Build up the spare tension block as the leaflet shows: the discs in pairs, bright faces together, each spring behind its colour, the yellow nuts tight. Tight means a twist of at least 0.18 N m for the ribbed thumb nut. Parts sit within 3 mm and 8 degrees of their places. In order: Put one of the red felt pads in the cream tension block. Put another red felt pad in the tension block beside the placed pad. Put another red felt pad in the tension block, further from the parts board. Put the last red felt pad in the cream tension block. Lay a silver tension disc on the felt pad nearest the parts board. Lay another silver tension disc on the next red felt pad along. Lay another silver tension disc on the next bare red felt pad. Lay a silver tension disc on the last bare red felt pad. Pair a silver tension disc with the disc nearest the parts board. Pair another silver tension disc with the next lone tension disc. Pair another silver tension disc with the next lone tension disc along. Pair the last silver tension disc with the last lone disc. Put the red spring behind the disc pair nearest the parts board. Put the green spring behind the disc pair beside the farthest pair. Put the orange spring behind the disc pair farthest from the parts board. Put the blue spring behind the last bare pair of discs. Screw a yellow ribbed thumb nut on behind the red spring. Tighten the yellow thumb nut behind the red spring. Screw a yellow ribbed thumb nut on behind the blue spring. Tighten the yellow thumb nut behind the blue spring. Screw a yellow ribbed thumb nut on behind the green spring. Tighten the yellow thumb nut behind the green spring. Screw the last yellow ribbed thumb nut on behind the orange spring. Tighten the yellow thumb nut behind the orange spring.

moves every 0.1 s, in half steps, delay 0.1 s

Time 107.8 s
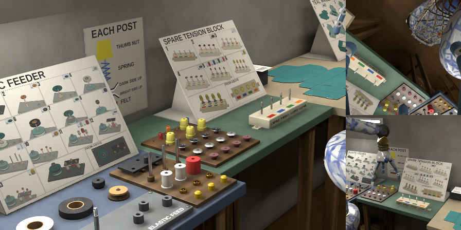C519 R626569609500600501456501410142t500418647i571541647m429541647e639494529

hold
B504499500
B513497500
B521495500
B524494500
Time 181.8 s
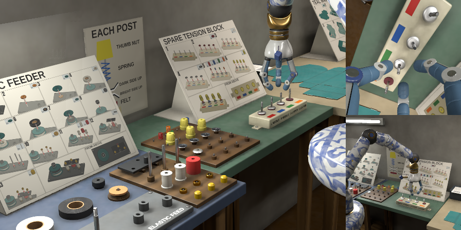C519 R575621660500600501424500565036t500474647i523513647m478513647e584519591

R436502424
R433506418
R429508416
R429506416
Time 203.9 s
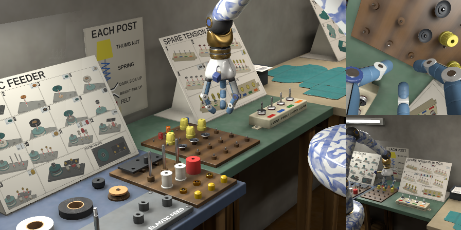C519 R524625616501600500424500565036t500474647i523513647m478513647e565517562

R448522462
R465526474
R481530486
R492526495
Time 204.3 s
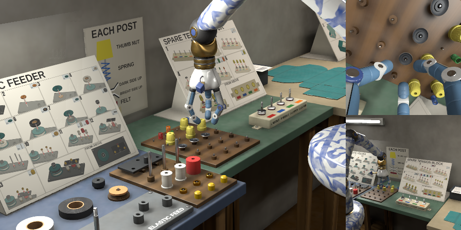C519 R516631609500600500424501565036t500474647i523513647m478513647e560522560

R498518500
hold
R502502500
hold
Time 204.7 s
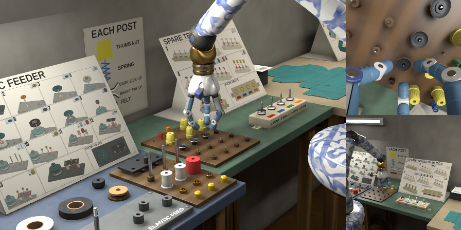C519 R516634609500600500424500565036t500474647i523513647m478513647e559523561

hold
R500504500
R500510502
R500520502
R500526500
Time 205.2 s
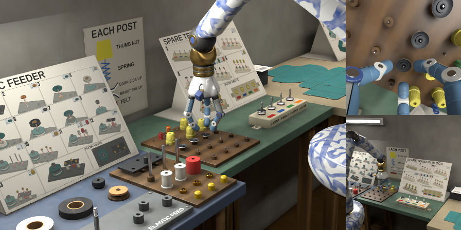C519 R516636609500600500424500565036t500474647i523513647m478513647e558524561

R500524500
R500520500
R500514500
R500508500
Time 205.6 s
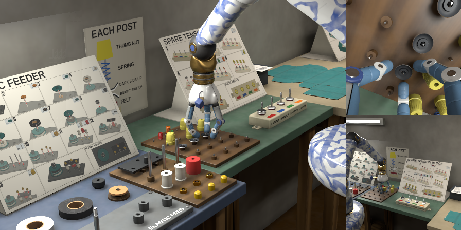C519 R516641610500600500424500565036t500474647i523513647m478513647e557526562

hold
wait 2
Rt500506500i495497500m505497500
hold
Rt500506500i495497500
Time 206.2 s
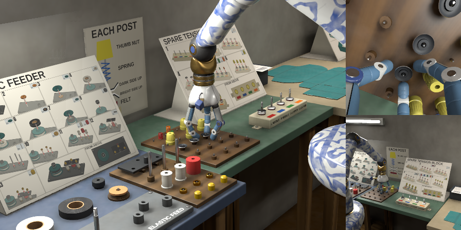C519 R516641609500600500424500565032t500476647i521512647m479512647e557526563

Rt500506500i495497500m505497500
Rt500506500i495497500m505497500
Rt500502499i498499499m501499499
Rt500505497i494497497m505497497
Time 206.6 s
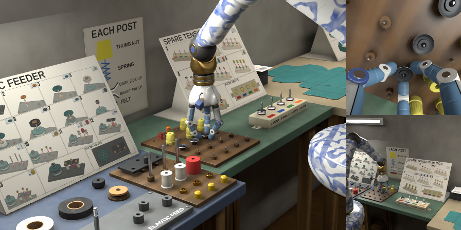C519 R516641609500600500424500565023t500481648i518510648m483510648e557526563

Rt500506497i492496496m506496496
R500498500i493496496
R500490500
R500480500m506498498
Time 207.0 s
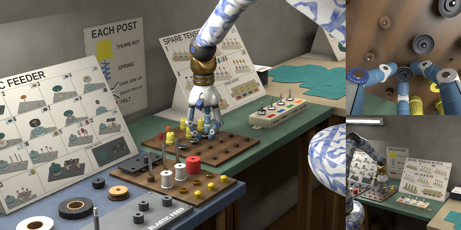C519 R516641609500600500424500565022t500481647i517510647m483509646e557526562

R500468500
R502458502
R504446502
R515442512
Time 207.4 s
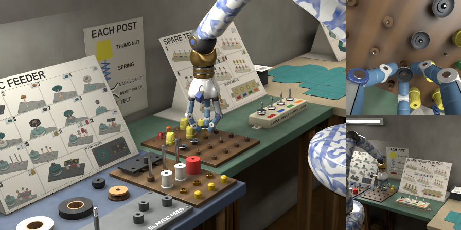C519 R516633610500600500424500565023t500481647i517510647m483510647e561521561

R533440526
R553452544
R568466556e530478519
R575480563e525486525
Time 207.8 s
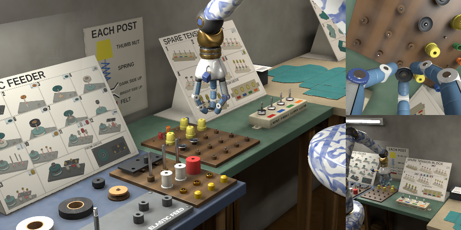C519 R525622617500600500424500565023t500481647i517510647m483510647e568515563

R579486565
R581488567
R583488566
R581490564
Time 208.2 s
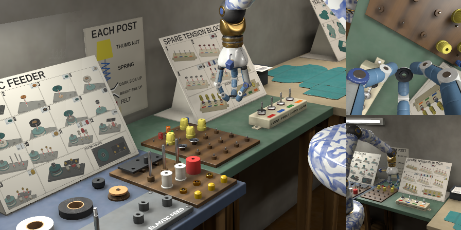C519 R542618631500600500424500565023t500481647i517510647m483510647e574513570

R581488565
R577488563
R572490560
R562496553
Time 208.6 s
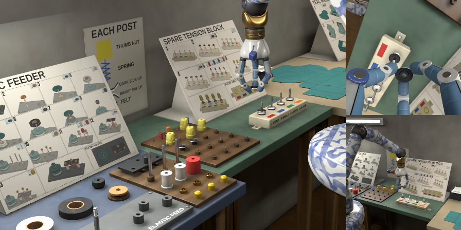C519 R559616645500600500424500565023t500481647i517510647m483510647e580513579

R553502544
R541510533
R526522519
R511526509
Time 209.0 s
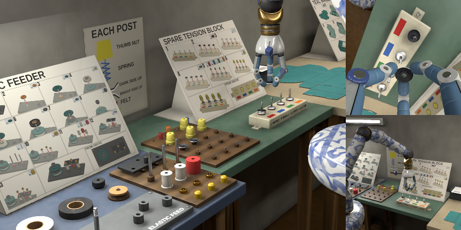C519 R570617654500600500424500565022t500481647i517510647m483510647e582516585

R504522502
R500512500e492506501
Re492504499
R500502500
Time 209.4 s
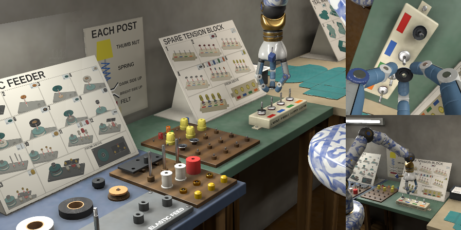C519 R571621655500600500424500565022t500481647i517510647m483510647e581517586

hold
hold
R500502498
R500506498i494496498m507497497
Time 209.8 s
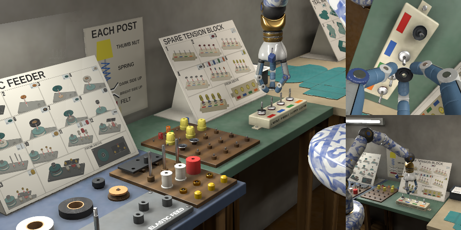C519 R571622655500600500424500565022t500481647i517510647m483510647e581517586

R500510498
R500516498
R500518498
R500518500
